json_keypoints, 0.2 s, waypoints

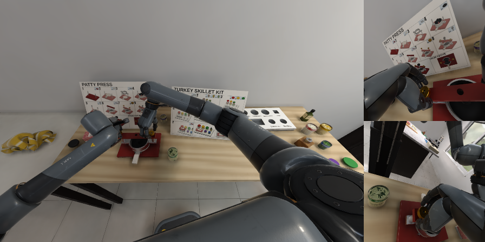R 538 32 131, 0 1 -100, -69 73 0, 33, tips 17 22 124, 26 72 125, 6 71 124, -13 41 66. L 581 194 131, 0 -3 -100, -98 -22 0, 33, tips 17 -22 124, 26 -72 125, 6 -72 125, -13 -40 66. Base. Camera 127 -21 644, 65 -18 -74, -27 -96 0
{"right": {"points": [537.5, 31.3, 250.7, 556.2, 12.7, 130.6, 519.5, 51.3, 130.7], "thumb": [16.6, 21.7, 123.5], "index": [25.8, 71.9, 124.9], "middle": [5.6, 71.2, 124.4], "ring": [-13.1, 40.5, 66.4]}, "left": {"points": [580.8, 197.1, 251.2, 555.3, 187.8, 131.3, 607.4, 199.6, 131.2], "thumb": [16.5, -21.7, 123.8], "index": [25.8, -71.7, 124.8], "middle": [5.6, -71.5, 124.5], "ring": [-13.1, -40.3, 66.5]}, "base": [0.0, 0.0, 0.000]}

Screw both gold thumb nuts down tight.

{"right": {"points": [537.3, 31.8, 250.5, 556.2, 12.7, 130.6, 518.7, 50.4, 130.4], "thumb": [16.8, 21.8, 123.6], "index": [25.5, 71.4, 124.8], "middle": [5.6, 70.6, 124.3], "ring": [-13.3, 40.5, 65.8]}, "left": {"points": [580.2, 197.4, 251.0, 555.4, 188.3, 131.0, 606.6, 202.0, 131.1], "thumb": [16.5, -21.8, 123.8], "index": [25.7, -71.8, 124.7], "middle": [5.6, -71.6, 124.5], "ring": [-13.2, -40.3, 66.6]}}
